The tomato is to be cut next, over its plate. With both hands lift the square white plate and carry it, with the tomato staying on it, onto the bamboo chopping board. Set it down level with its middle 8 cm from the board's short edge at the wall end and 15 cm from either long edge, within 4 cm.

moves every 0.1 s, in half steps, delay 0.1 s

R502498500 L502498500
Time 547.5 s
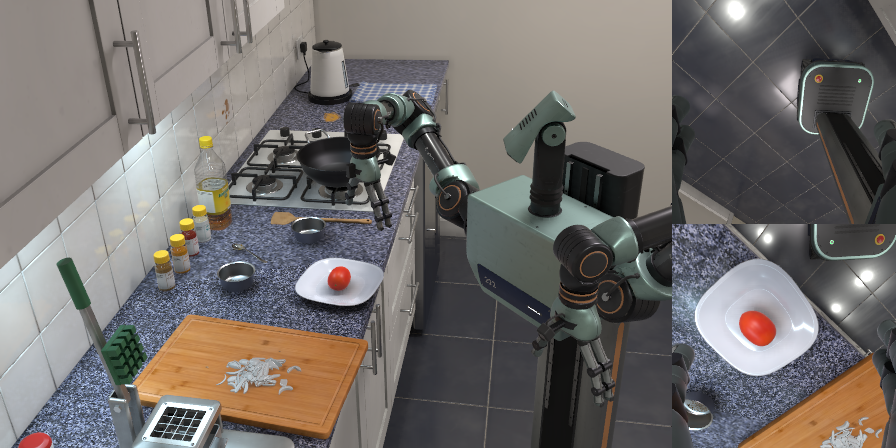C529 R507723666500600500554500416126t500425646i512574647m488574647e539689734 L588723513500600500446500584126t500575645i512426647m488426647e664655535

R502496500 L502496500
R502492500e498494500 L502492500e500492500
R502484502e496490500 L502484502e500484500
R502476502e496480500 L502476502e502476498
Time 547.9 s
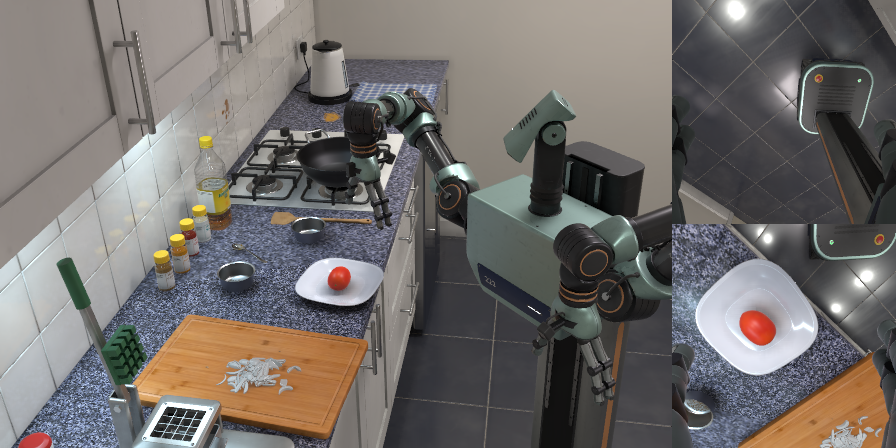C529 R507722666500600500554500416126t500425646i512574647m488574647e539688734 L588722513500600500446500584126t500575645i512426647m488426647e664655536

R502468500e498470500 L502468500e502470498
R502460500e498462500 L502462500e500462498
R502454500e506452500 L502456500e500456502
R502448500e516438497 L502448500e498454506
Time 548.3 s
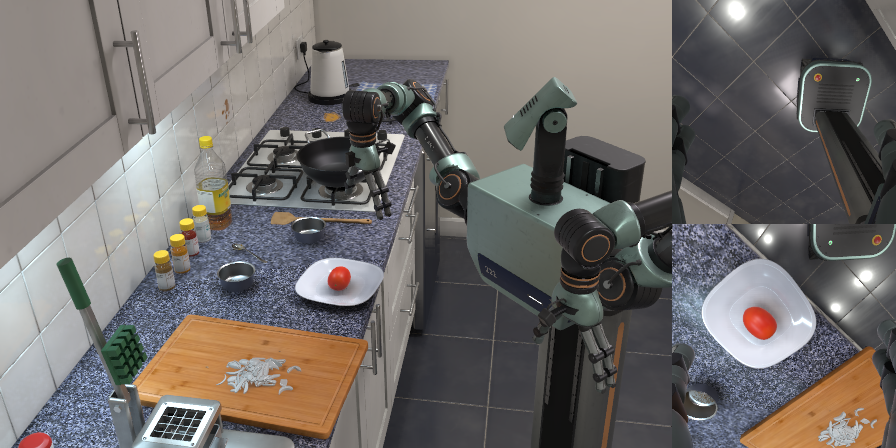C529 R507714666500600500554500416126t500425646i512574647m488574647e539682734 L588715513500600500446500584126t500575645i512426647m488426647e664648536

R502444500e522432494 L502444500e499452508
R502450500e510446497 L502450502e500456504
R502458500e498460500 L502458502e502458500
R502460500e496464502 L502460500e502460498
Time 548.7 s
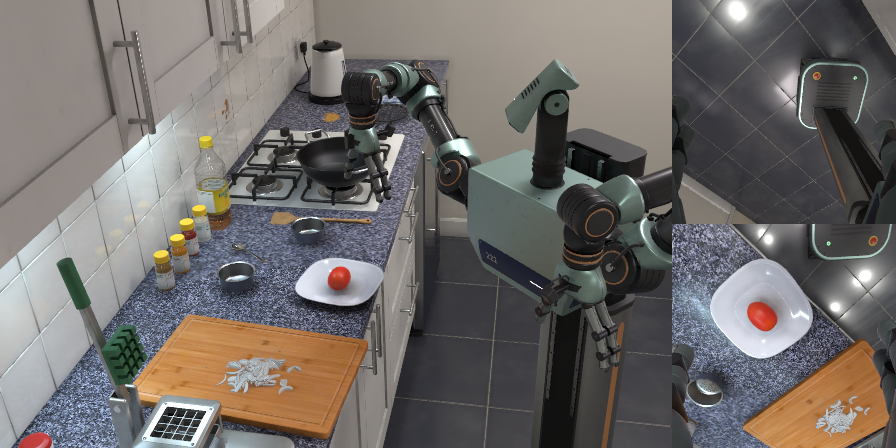C529 R507704666500600500554500416126t500425646i512574647m488574647e542669734 L588704513500600500446500584126t500575645i512426647m488426647e664638537

R502456500e500458500 L502458500e500458498
R502456500e500458500 L502458500e500458500
R502454500e502454500 L502454500e500456502
R502456500e498458500 L502456500e500456500
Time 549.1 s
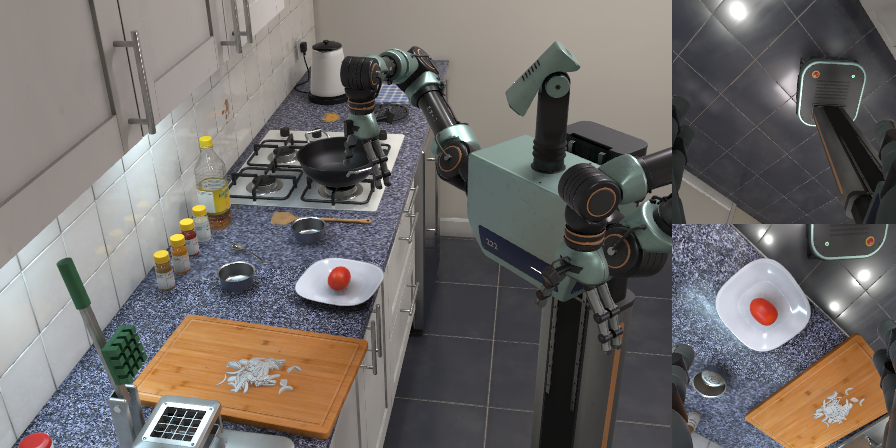C529 R507695666500600500554500416126t500425646i512574647m488574647e542660734 L588695513500600500446500584126t500575645i512426647m488426647e664630537

R502456502e500458500 L502456502e500456500
R502456502e500460500 L502458502e500458500
R502456500e500460500 L502458500e500458500
R502456500e502454500 L502456500e500458500
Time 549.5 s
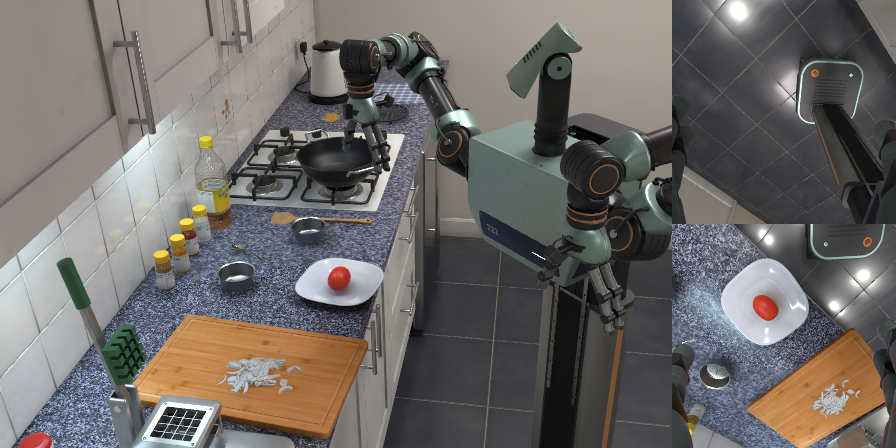C529 R507686666500600500554500416126t500425646i512574647m488574647e542651734 L588686513500600500446500584126t500575645i512426647m488426647e664620537

R502456500e502456500 L502456500e500458500
R502456500e498458500 L502456500e500458500
R502460500e494464502 L502460502e502460498
R502456500e500458500 L502456502e500458500
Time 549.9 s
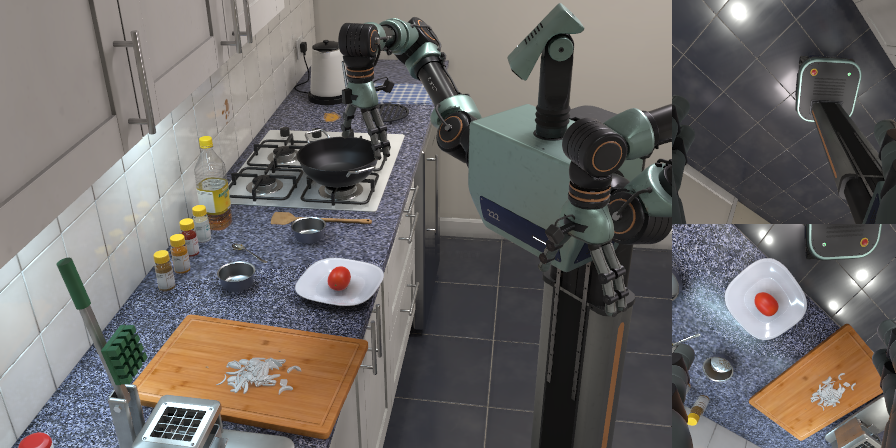C529 R507677666500600500554500416126t500425646i512574647m488574647e542642734 L588677513500600500446500584126t500575645i512426647m488426647e664611537

R502456502e500458500 L502456500e500458500
R502458502e498462500 L502460500e500460498
R502456500e500458500 L502458500e500458500
R502454500e502454500 L502454500e500456502
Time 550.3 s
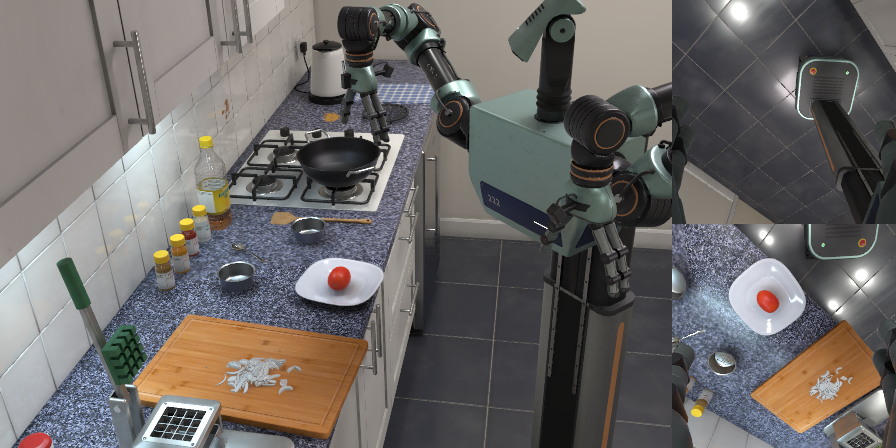C529 R507668666500600500554500416126t500425646i512574647m488574647e542634734 L588668513500600500446500584126t500575645i512426647m488426647e664603537

R504454500e502454500 L502454500e500456502
R504456500e500458500 L502456502e500458500
R502458500e498462500 L502458502e502460500
R502456502e500458500 L502456502e502458500
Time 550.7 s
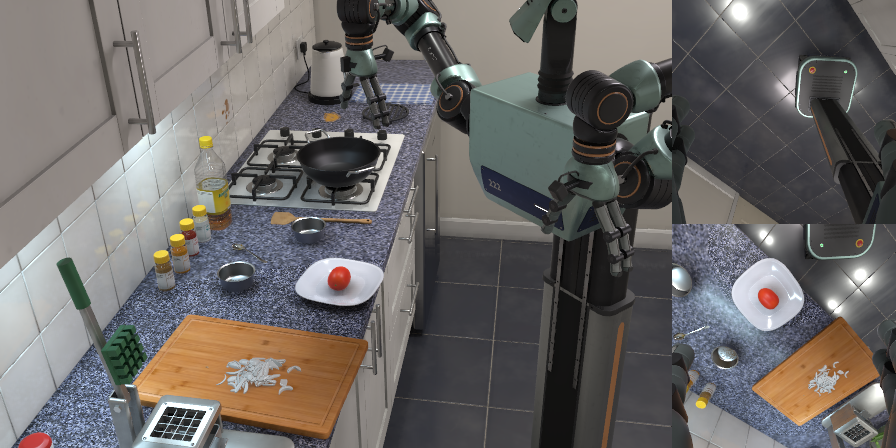C529 R507659666500600500554500416126t500425646i512574647m488574647e542624734 L588659513500600500446500584126t500575645i512426647m488426647e664593537

R502458502e496462500 L502458500e502460498
R502458500e500458500 L502458500e500460500
R502458500e498460500 L502458500e500460498
R502456500e498460500 L504458500e500458500
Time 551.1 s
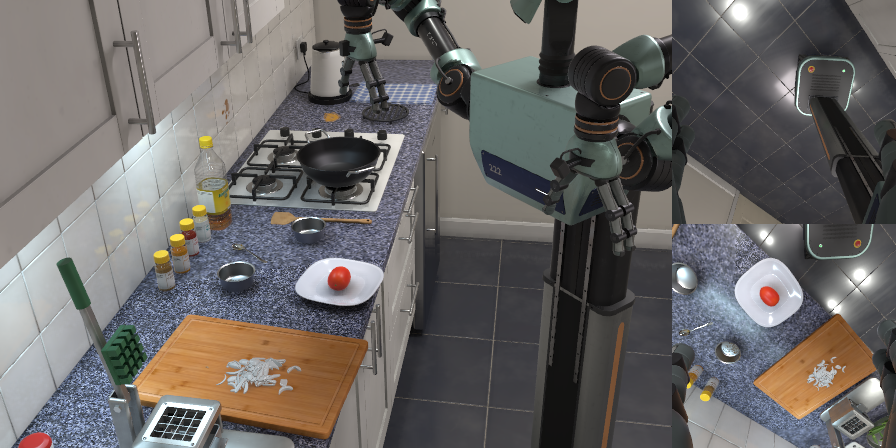C529 R507650666500600500554500416126t500425646i512574647m488574647e542616734 L588650513500600500446500584126t500575645i512426647m488426647e664585537

R502458500e498462500 L504460502e502460498
R502460500e492466503 L502460502e502460498
R504468500e478484506 L502468500e501462492
R502476502e482490505 L502476500e501472492
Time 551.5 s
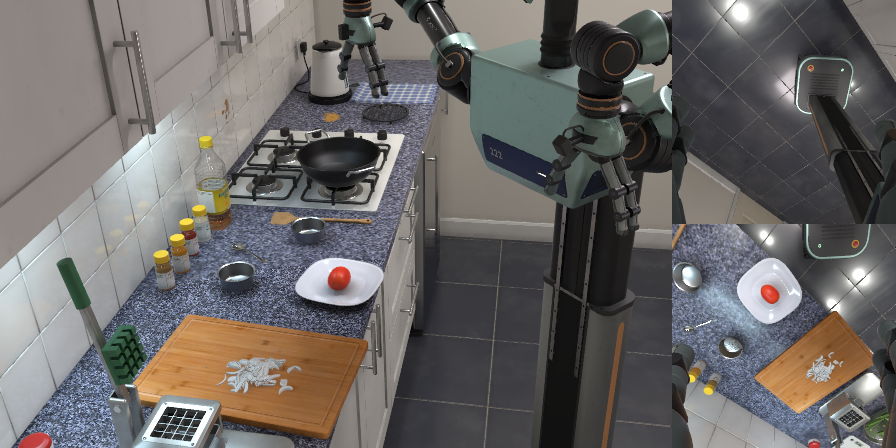C529 R507642666500600500554500416126t500425646i512574647m488574647e541607734 L588642513500600500446500584126t500575645i512426647m488426647e664576536

R502484502e494490500 L502482500e500482498
R502490500e502490500 Le500492502
Re504494500
hold
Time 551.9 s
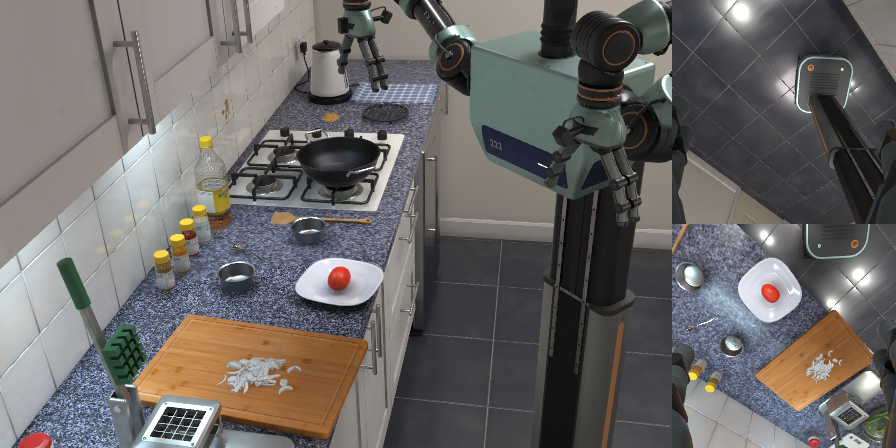C529 R507639666500600500554500416126t500425646i512574647m488574647e538606734 L588639513500600500446500584126t500575645i512426647m488426647e664571535

hold
hold
R501512492501500490500t500501500i500499500m500499500 L502502502502498500500t500498500i500502500m500502500
R500528480502500480500t500510500i500490500m500490500 L502506502504496502500t500490500i500510500m500510500
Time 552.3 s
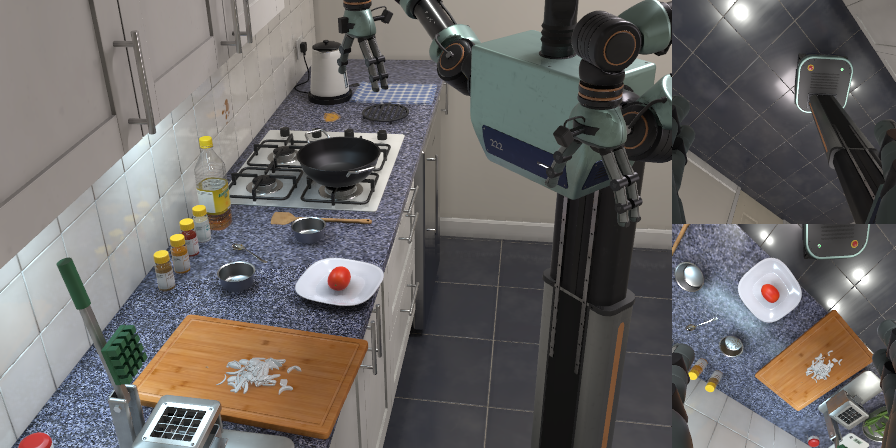C529 R507639666501600500554499416126t500425646i512574647m488574647e539605734 L588639513500600500446500584126t500575645i512426647m488426647e664572535

R499546466502500470500t500512500i500488500m500488500 L502512500508494501500t500488500i500512500m500512500
R496562456501500462500t500511500i500489500m500489500 L502516498510492501500t500489500i500511500m500511500
R494574450501500460500t500508499i500490499m500490499 L502520498510490501500t500492500i500511500m500511500
R492586450499500460500t500506500i500489500m500489500 L500520502510490501500t500494500i500511500m500511500
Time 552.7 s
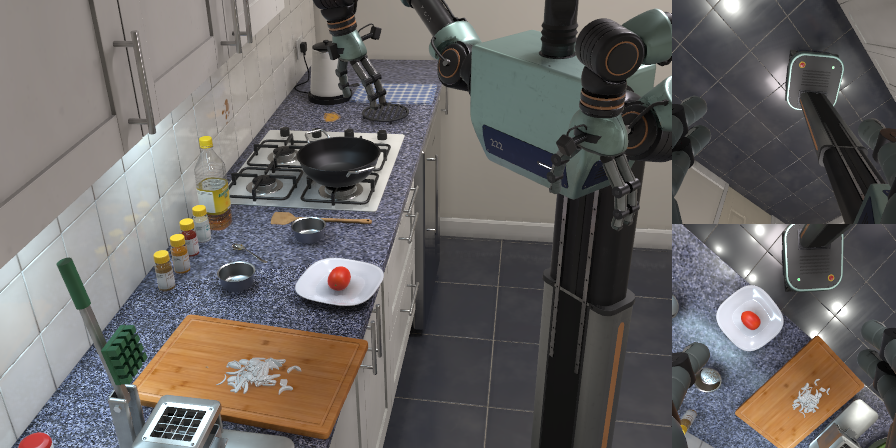C529 R507650659525597501552488416107t500437646i512561647m488561647e535595727 L588642514499600506442495581107t500562646i512439647m488439647e665575530

R492596452493500460500t500506500i500489500m500489500 L500518504510490501500t500494500i500511500m500511500
R495604458489502463500t500506500i500488500m500488500 L502518504510490501500t500494500i500511500m500511500
R497610468485506465500t500507500i500489500m500489500 L502518506510490501500t500493500i500511500m500511500
R502610476482508469500t500508500i500489500m500489500 L502516506508492501500t500493500i500511500m500511500
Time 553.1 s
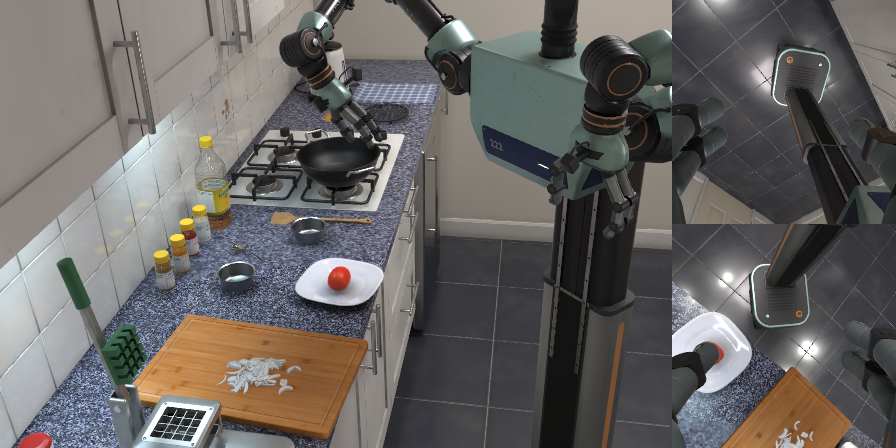C529 R506671649552586497545470416086t500445646i512548647m488548647e520588711 L588647514497599513436488576086t500555646i512452647m488452647e668582521

R505592486482508475500t500508500i500488500m500488500 L502512506506494500500t500492500i500511500m500511500
R506566494487508483500t500509500i500488500m500488500 L502508506504494500500t500491500i500512500m500512500
R506532498491504493500t500509500i500488500m500488500 Lt500491500i500512500m500512500
Rt500509500i500488500m500488500 Lt500491500i500512500m500512500
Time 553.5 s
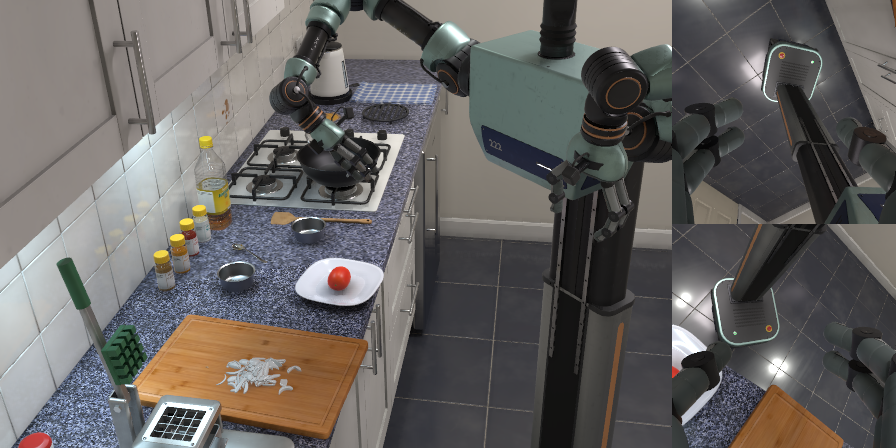C529 R506689645565574485534453418063t500454646i512534647m488534647e507598706 L587649515496598517433485572064t500546646i512465647m488465647e669588516

R504498500500500502500t500510500i500488500m500488500 Lt500491500i500513500m500513500
Rt500512500i500489500m500489500 Lt500489500i500511500m500511500
Rt500512500i500494500m500494500 L502500500t500488500i500506500m500506500
Rt500513500i500495500m500495500 Lt500487500i500504500m500504500
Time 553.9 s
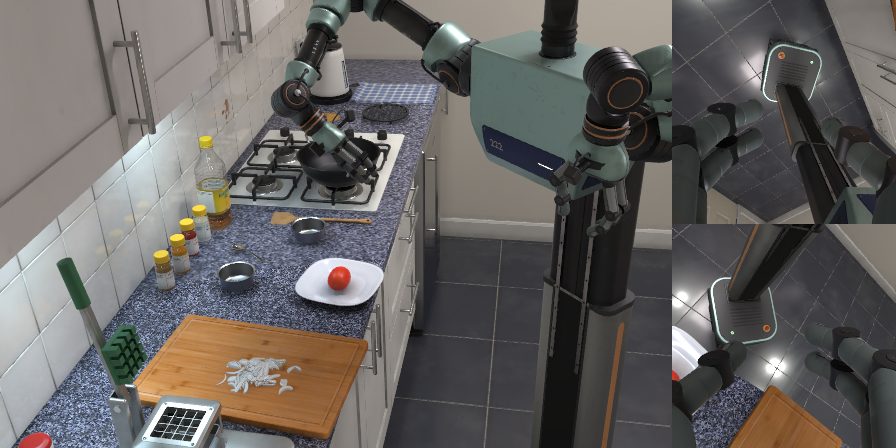C529 R507689645565574484534453419038t500467646i512521647m488521647e507599706 L588649515496598517433485572039t500534646i512479647m488479647e669589515

Rt500512500
R502496504t500507498i500493498m500493498 L504498504t500492498i500507498m500507498
Rt500503500i500499500m500499500 Lt500496500i500501500m500501500
R504496504t500502500 Lt500497500i500499500m500499500
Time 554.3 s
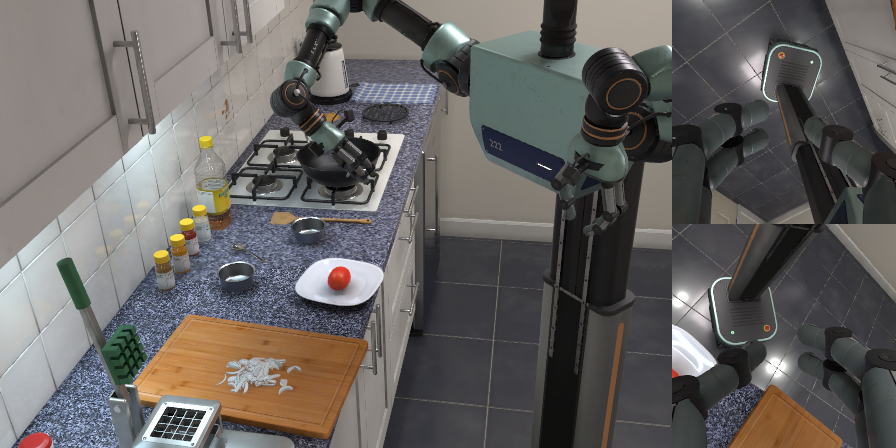C529 R506689645565574484534453418020t500479645i512516646m488516646e507599706 L588649515496598517433485572022t500523645i512483646m488483646e669589515

L504498502
hold
Ri500501500m500501500
L502498500502500500500
L502500500
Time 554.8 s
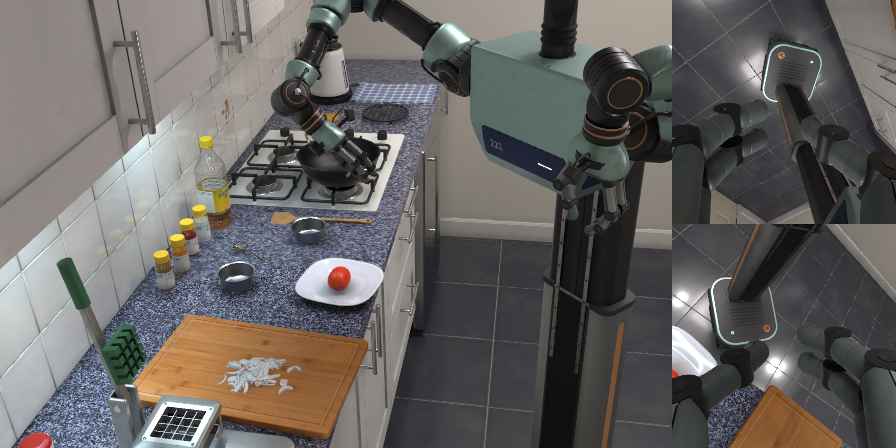C529 R506689645565574484534453418020t500480646i512517647m488517647e507599707 L588649515496598517433485572023t500521646i512481647m488481647e669589515

L502502500502498500500
L502506500504494502500
L500508498506492502500
L500512496506490502500
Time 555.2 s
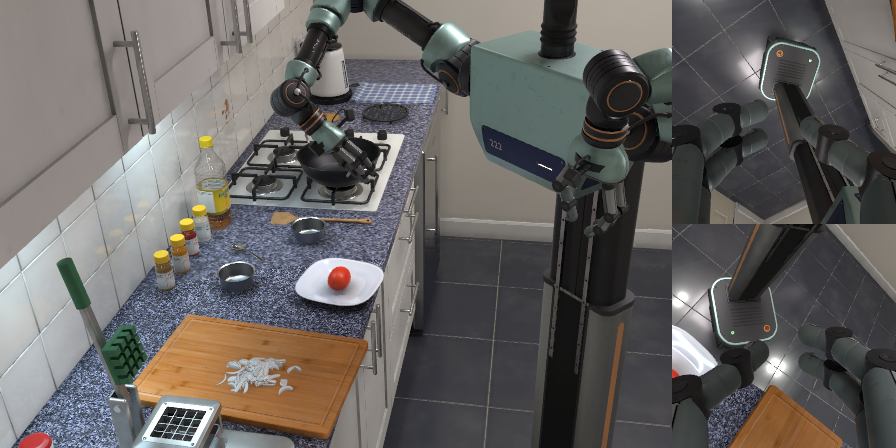C529 R506689645565574484534453418020t500480646i512518647m488518647e507599707 L588650515496598519431483571023t500521646i512481647m488481647e669591513

L500516494508488499500
L498520494510488499500
L496522494510486499500
L494524496512484499500
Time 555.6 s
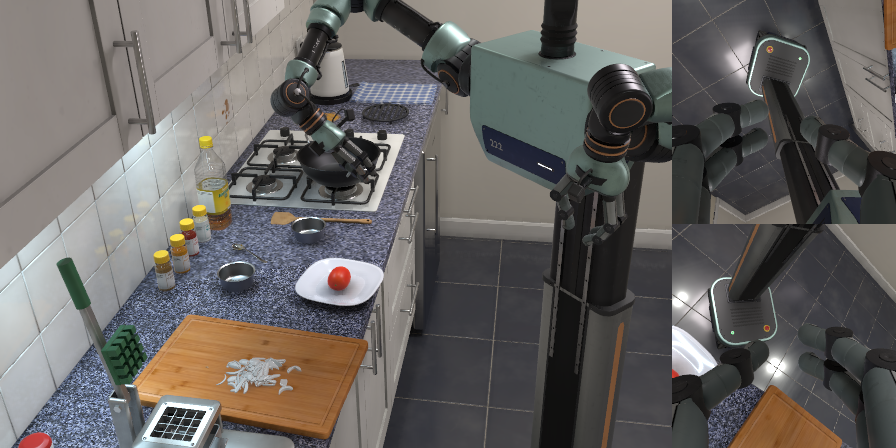C529 R506689645565574484534453418020t500480646i512518647m488518647e507599707 L587653514494597525426479564023t500521646i512481647m488481647e670600507

L492528497512482499500
L492532497514480499500
L490536499516478497500
L488536501516478497500
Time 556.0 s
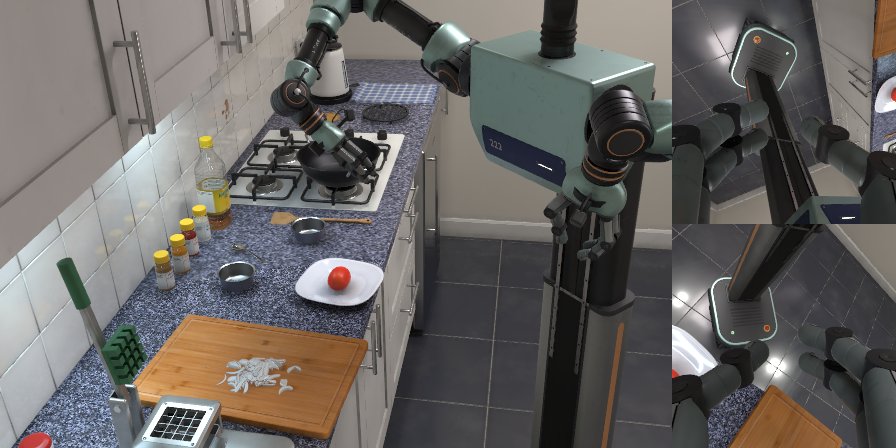C529 R506689645565574484534453418020t500480646i512518647m488518647e507599707 L584660513491594533418474551023t500521646i512481647m488481647e668616498

L486538505516478495500e482586477
L483540507518478495500e483584483
L483540509517478493500e479588488
L483540513517478493500e473596492
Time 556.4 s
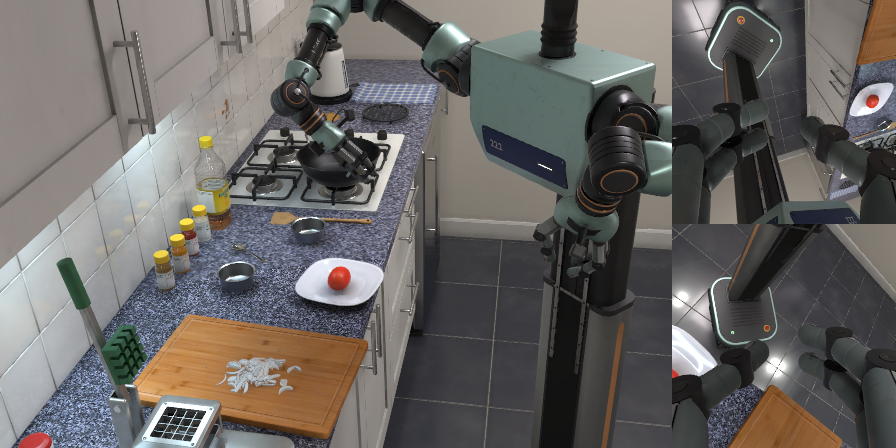C529 R506689645565575484534453418020t500480646i512518647m488518647e507599707 L580668513488589543410472534023t500521646i512481647m488481647e665634493

L481538516515480493500e474592498
L481536518515480493500e470588502
L481534518515482493500e468582507
L481532520515482493500
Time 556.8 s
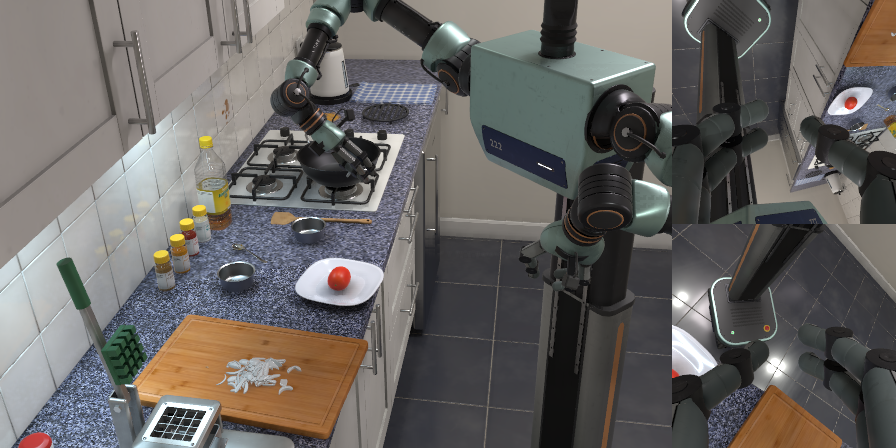C529 R506689645565575484534453418020t500480646i512518647m488518647e507599707 L576676516485584552405473516023t500521646i512481647m488481647e659654492

L482528522515484491500
L484526521513486491500
L485522517509488493500
L489518517509490493500
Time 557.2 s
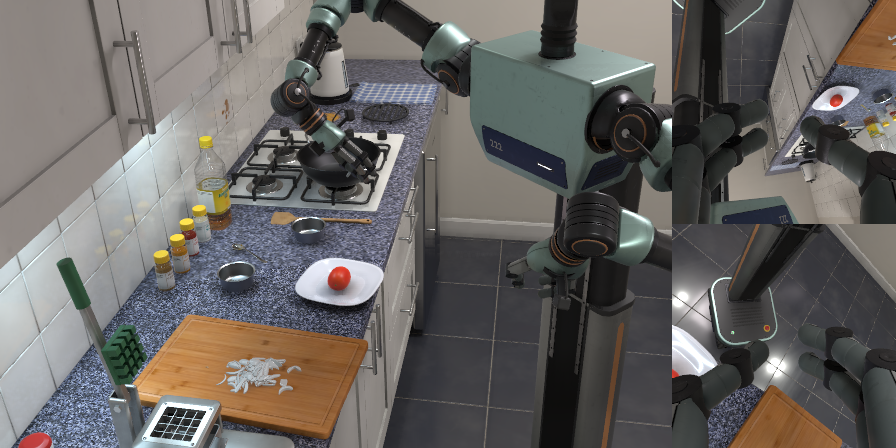C529 R506689645565575484534453418020t500480646i512518647m488518647e507599707 L571683520484579560402479501023t500521646i512481647m488481647e653669495

L491512515508492495500
L493510513506494496500
L497506508504496498500
hold
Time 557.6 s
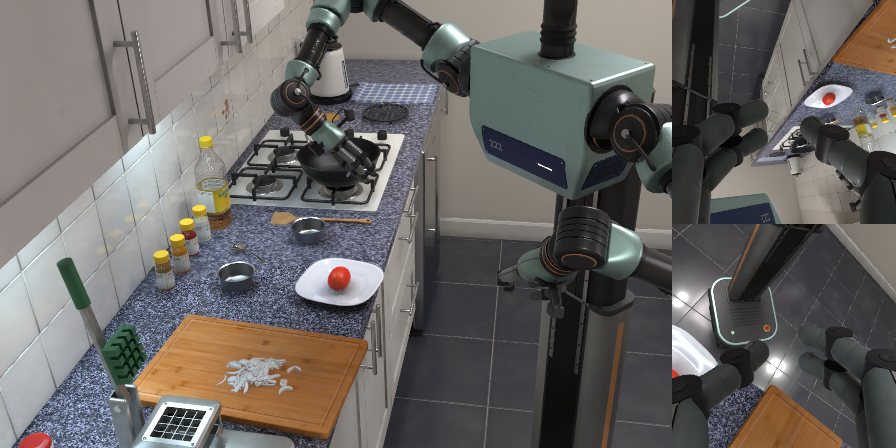C529 R506689645565574484534453418020t500480646i512518647m488518647e507599707 L568686523483576563402483494023t500521646i512481647m488481647e649677498

L502500502500498500500
hold
hold
hold
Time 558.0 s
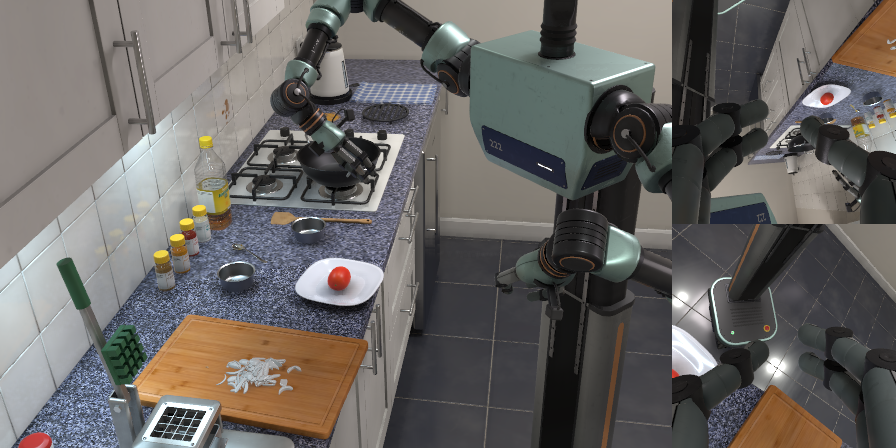C529 R506689645565574484534453418020t500480646i512518647m488518647e507599707 L568686524483575563402483493023t500521646i512481647m488481647e649677498

hold
hold
L504498502
hold
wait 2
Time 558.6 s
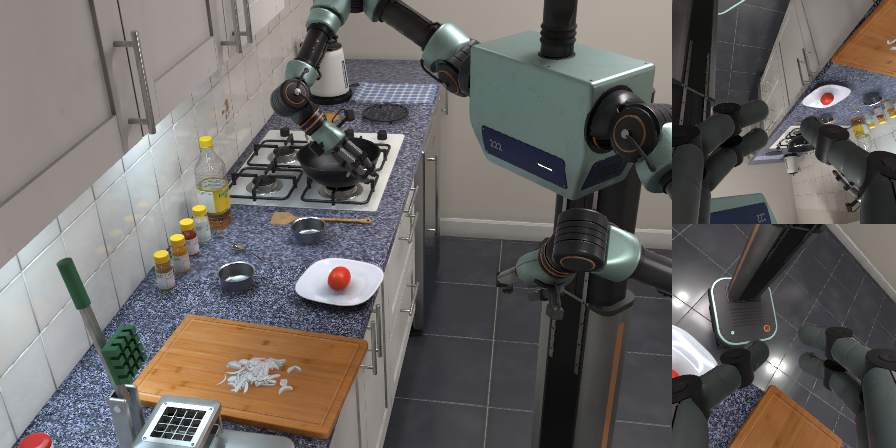C529 R506689645565574484534453418020t500480646i512518647m488518647e507599707 L568686524482575563402483493023t500521646i512481647m488481647e649677498

hold
R504502500498502498500
R504506498492502497500
R506514496485504493500
R506520494481506489500
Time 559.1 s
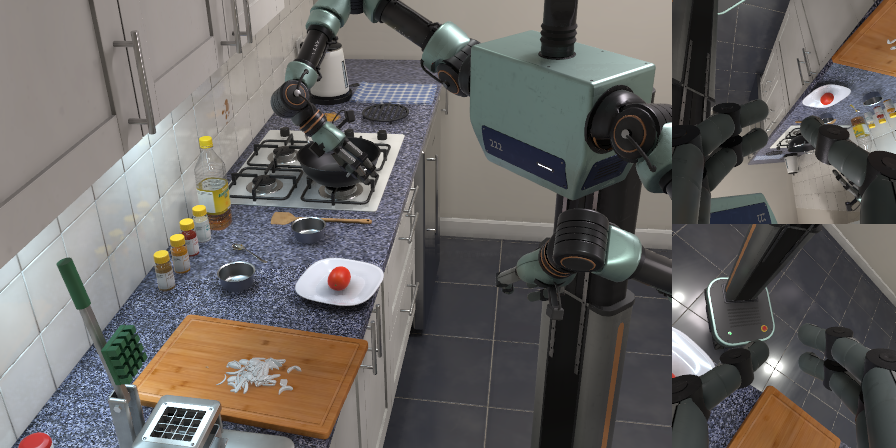C529 R507690645566573482533451419020t500480646i512518647m488518647e507601708 L568686524482575563402483493023t500521646i512481647m488481647e649677498

R505528492477510488500
R507534489471512486500
R507540489469516486500
R507544493467520487500
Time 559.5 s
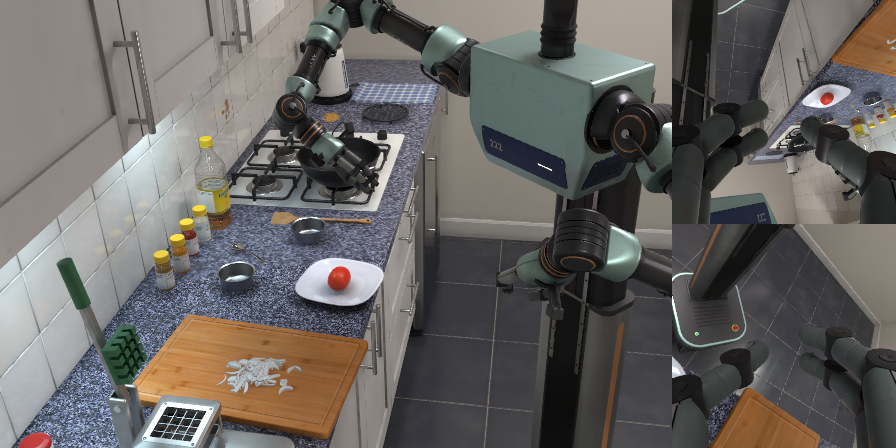C529 R508695642570563466523435427020t500480646i512518647m488518647e505611713 L568686524482575563402483493023t500521646i512481647m488481647e649677498

R506548496465524487500
R506554502465530489500 L504498502
R507558507467534491500
R507560513469536492500e544582545
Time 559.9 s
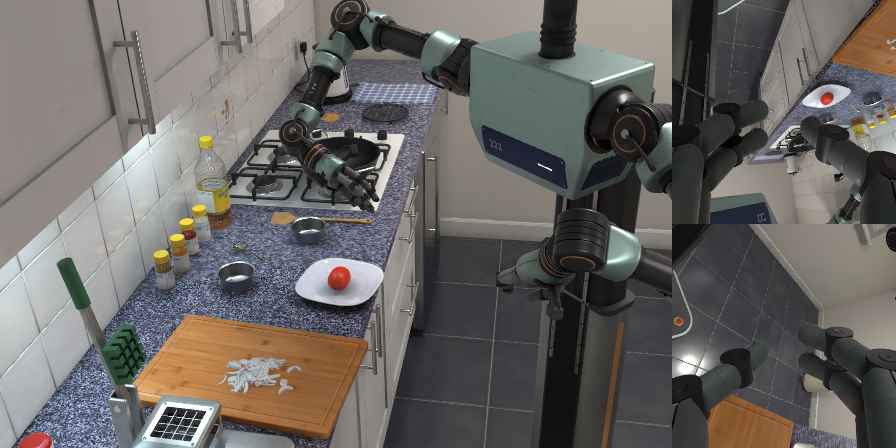C529 R508706640567544441504418443020t500480646i512518647m488518647e508628722 L568686524482575563402483493023t500521646i512481647m488481647e649677498

R508562521476536496500e549574540
R510564527480538498500e557570540
R513562531484538499500e561560535
R515560535490538499500e565552531
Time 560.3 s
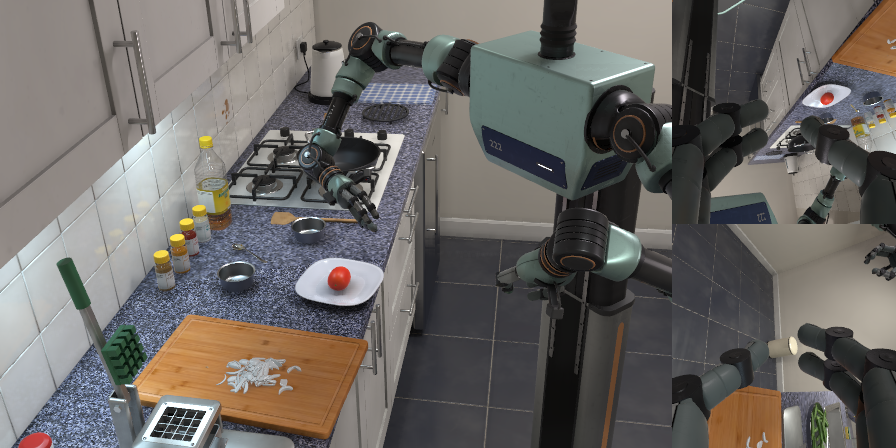C529 R509719644549528418488408462020t500480646i512518647m488518647e518644731 L568686524482575563402483493023t500521646i512481647m488481647e649677498

R517556537494534500500e562542527
R519552537496532500500
R519544535498526500500
R516534529500520500500
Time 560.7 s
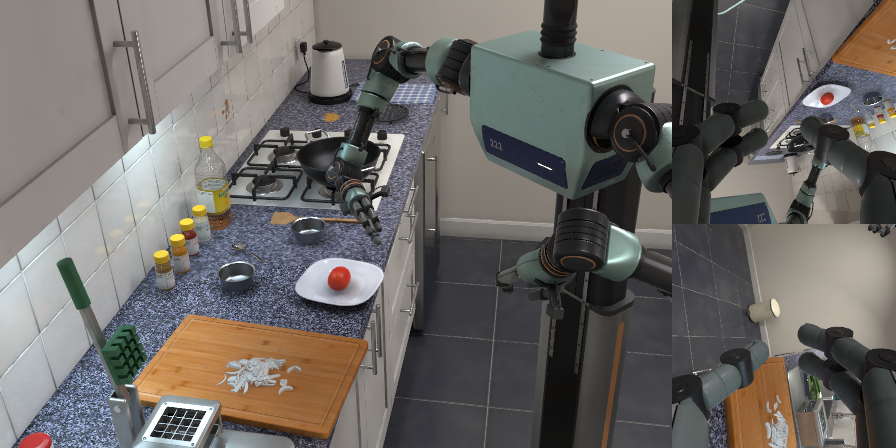C529 R511731651526522406479406472020t500480646i512518647m488518647e532654737 L568686524482575563402483493023t500521646i512481647m488481647e649677498

R514524521502516502500
R509516513502510502500
L502498500
R502500502
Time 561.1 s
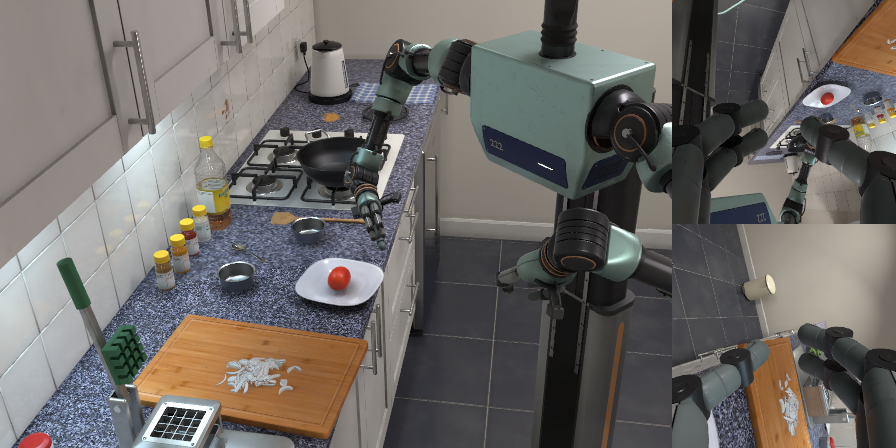C529 R514737656514522404476406475020t500480646i512518647m488518647e539657739 L568686524482575563402483493023t500521646i512481647m488481647e649677498

R502498502500500500500
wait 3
R504498500
hold
R504498500
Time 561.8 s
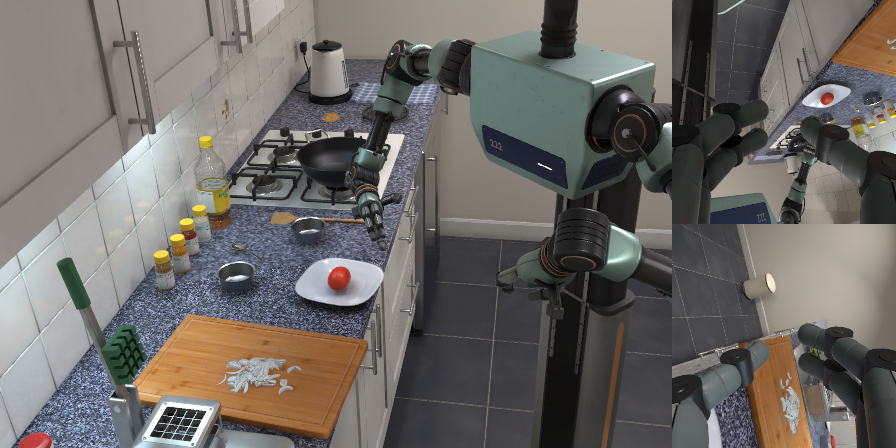C529 R514737656514522404476406475020t500480646i512518647m488518647e539657739 L568686524482575563402483493023t500521646i512481647m488481647e649677498

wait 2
R500504502498508502500 L493518513508494495500
R498508504496516506500 L480540524515488491500
R499514508497526508500 L463562533523478482500
R503518512495532508500 L451572536528472476500
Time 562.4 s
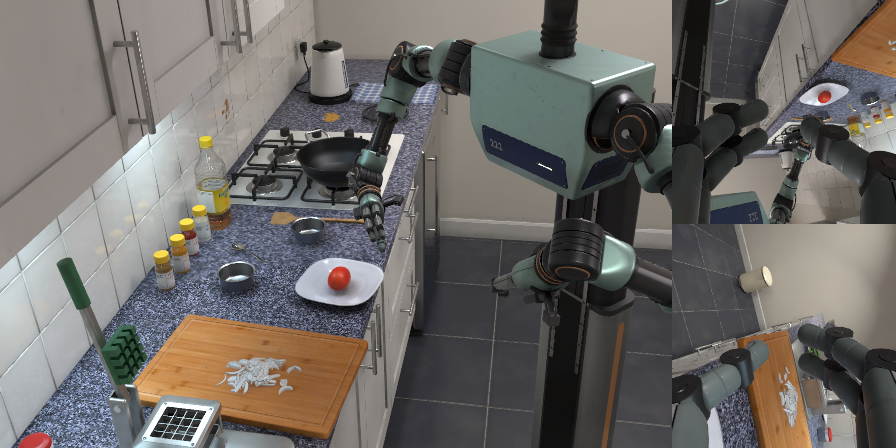C529 R514738656508521403476406477020t500480646i512518647m488518647e542658739 L566690526482572567402487488023t500521646i512481647m488481647e646684501

R513520517493536509500 L445576535532468471500
R522520520491538511500 L442576531531468467500
R530516522491538509500 L444572525529472466500
R534514523491538509500 L442574525529474466500
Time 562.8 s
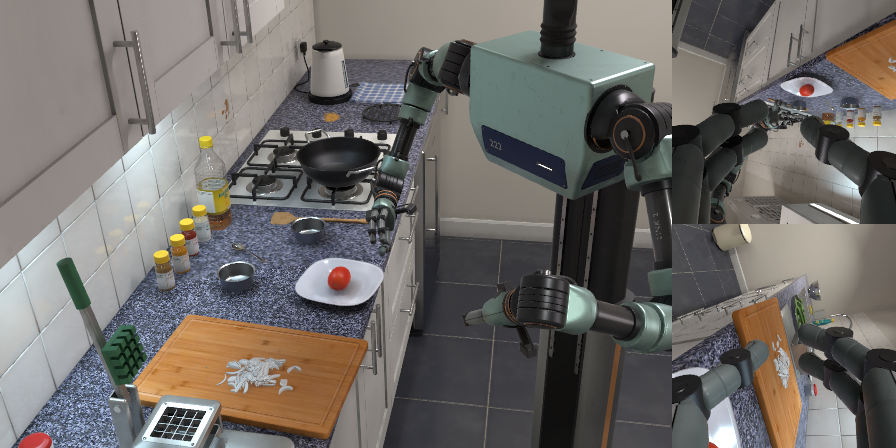C529 R515742659483517403478403487020t500480646i512518647m488518647e556664741 L554706533480560578407512466023t500521646i512481647m488481647e633702518

R532512522491536509500 L444570523529476464500
R530512522491536509500 L442572525529476462500
R524510522494536506500 L442570529527478462500
R520512522498538506500 L442572533527480460500
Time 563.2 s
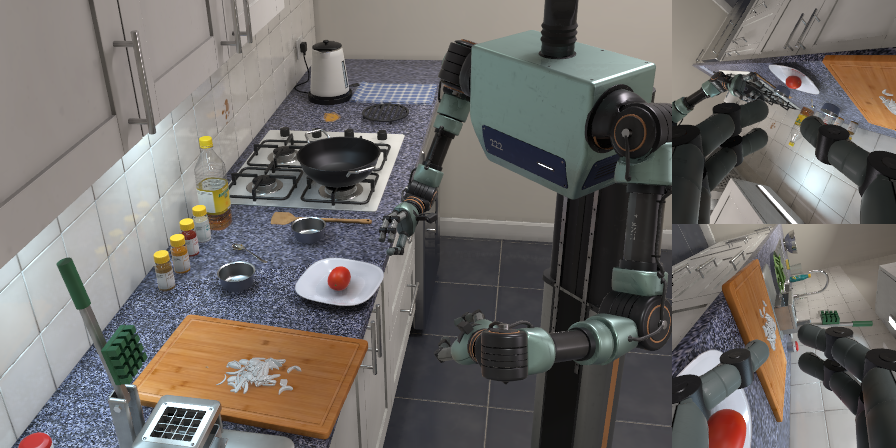C529 R520745664456508411483402500020t500480646i512518647m488518647e577670737 L541722539480546586422546457023t500521646i512481647m488481647e618710531

R514516527500538506500 L443574541529480458500
R508518529502538506500 L443572545527480458500
R502522530506538502500 L446574550525480458500
R497526534510538499500 L448576556525478458500
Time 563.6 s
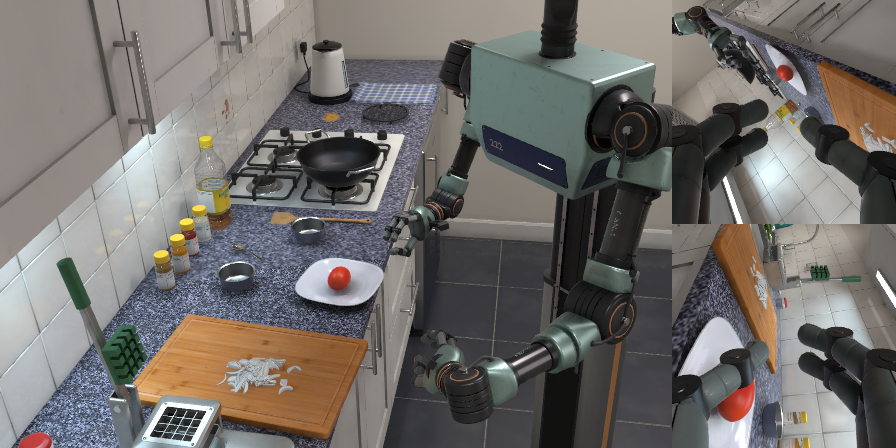C529 R523748670433505426488401504020t500480646i512518647m488518647e591674731 L529737547479533592446575461023t500521646i512481647m488481647e606710539

R493532539514536497500 L451576564523476456500
R491538541517534493500 L453574570519474456500
R493544541517532489500 L456572574517472457500
R493546541517530487500 L460572575515470459500
